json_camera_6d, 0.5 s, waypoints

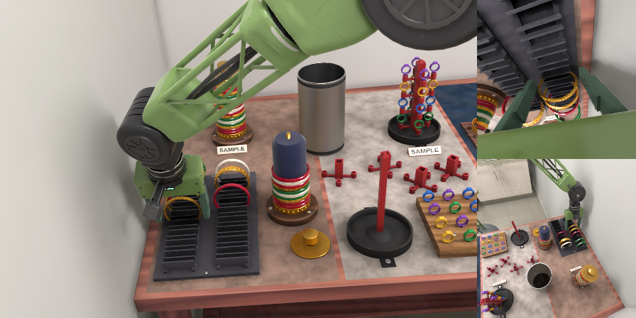R -105 102 970, 10 63 77, -99 8 6, 80. Base. Camera 1515, -10 -82 -57
{"arm": {"position": [-0.105, 0.102, 0.970], "rotation": [0.022, 0.771, -0.636, -0.995, 0.080, 0.063], "gripper": 0.080}, "base": [0.000, 0.000, 0.000]}

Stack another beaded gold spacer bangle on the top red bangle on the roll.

{"arm": {"position": [-0.105, 0.102, 0.970], "rotation": [0.011, 0.766, -0.643, -0.996, 0.069, 0.064], "gripper": 0.067}, "base": [0.000, 0.000, 0.000]}
